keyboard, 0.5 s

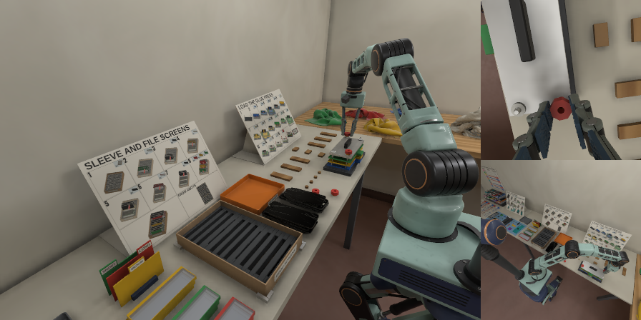R 490 425 1139, 0 100 1, -87 -1 48, 25. Base. Camera 1360, -2 44 90, 100 5 0

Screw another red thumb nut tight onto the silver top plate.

> e57 j1 x6
